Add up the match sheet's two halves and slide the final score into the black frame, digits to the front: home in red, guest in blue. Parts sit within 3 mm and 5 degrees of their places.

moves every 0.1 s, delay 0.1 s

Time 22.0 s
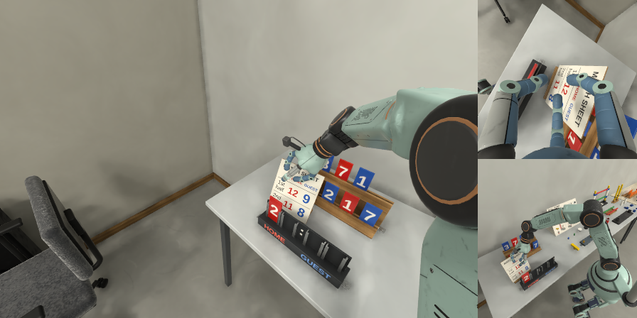C534 R540607385461586533571505570035t500474647i522513646m478513647e552521285

R539490534
R540497534502501499500
R539503534502501499500
R536511532502501499500
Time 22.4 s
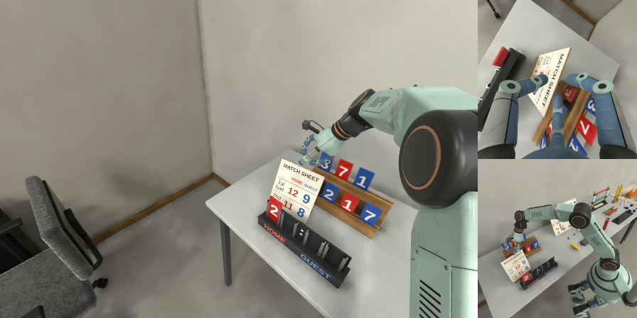C534 R557601399462586536572503569036t500474647i522513646m478513647e560529297

R532520529
R527528523502501500500
R521534518
R514537513
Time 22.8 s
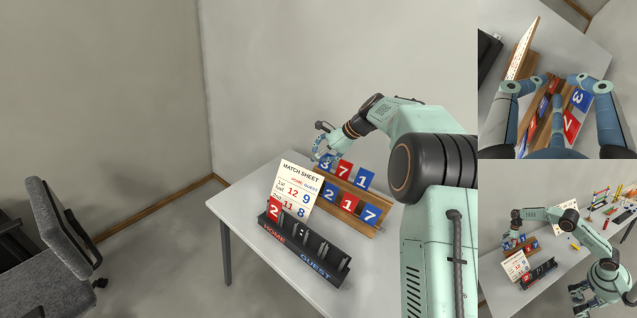C534 R573609413463585537573501569036t500474647i522513646m478513647e568543309

R508537508
R504530504
R502521501
R500510500
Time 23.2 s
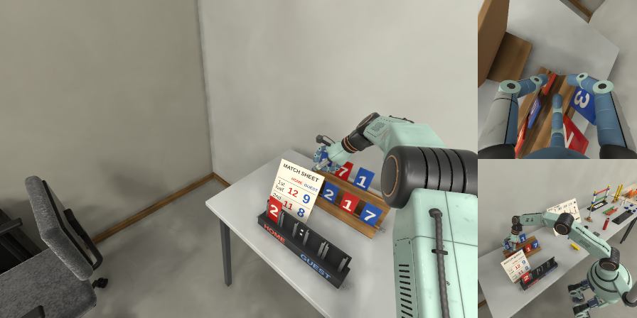C534 R577624418463585538573501568036t500474647i522513646m478513647e572551314

R500503500
hold
R500500500
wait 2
R500506499t500506499i496498500m504497500
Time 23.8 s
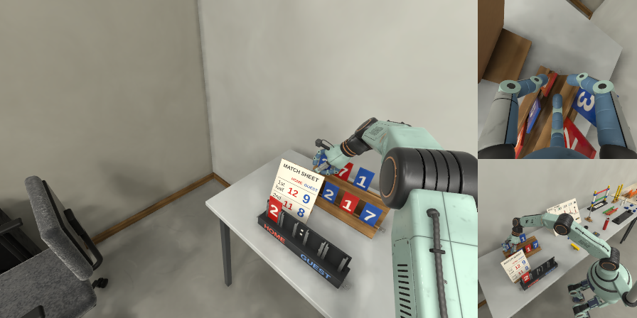C534 R578627418464585539573500568036t500474647i522513646m478513647e572552314

R500512498
R500515499t500506500m504497500
R500515500t500504500i496498500m504497500
R500513500t500504500i496498500m504498500
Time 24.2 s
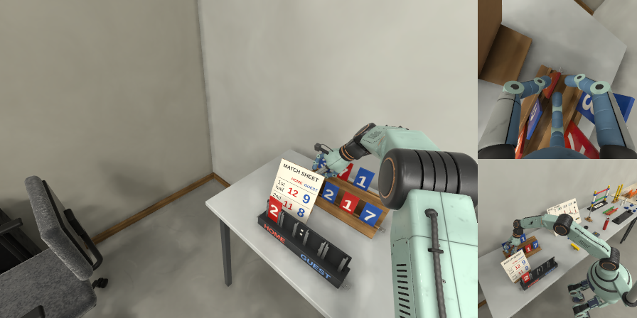C534 R578632417464585539573500568026t500480646i519511646m482510647e572553315

R500511500t500505500i496498500m505498500
R500509500t500504500i496497500m505498500
R500506500t500504500i496497500m505497500
R500503500t500505500i496497500m504497500
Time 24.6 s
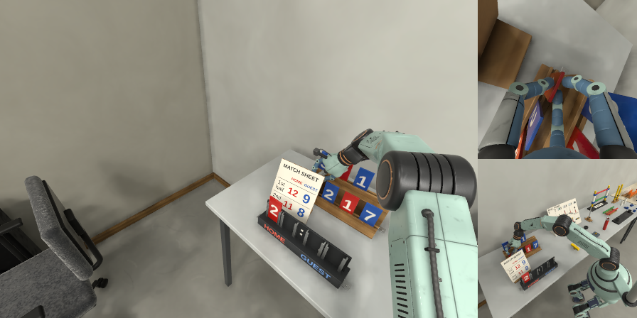C534 R578636417464585539573500568016t500485646i515509646m486508647e572555316

Ri496498500m505497500
Rt500499500i496497500m500499500
Ri495497499
Ri495496499
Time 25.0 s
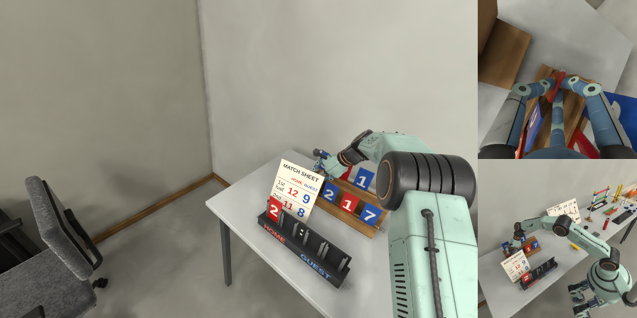C534 R578637417464585539573500568010t500487647i511507647m490507647e572555316

Ri495497499
Ri495497500
Rt500502499i499499499m502499499
Rt500506497i495496496m507496496
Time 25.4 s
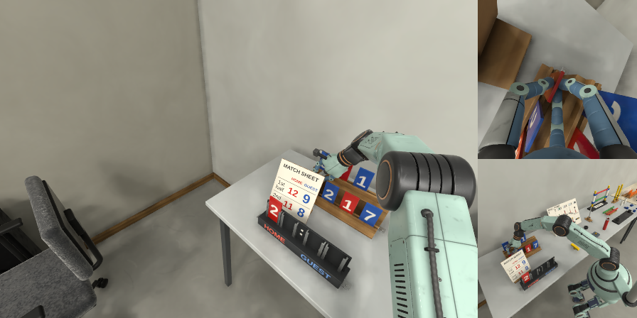C534 R578637417464585539573500568008t500485647i507505647m489506647e572555316

Rt500510495i490493492m512493493
R500499500t500512494i487491491m513492492
R500491500t500511495i488492492m511493494
R500481500m510494494
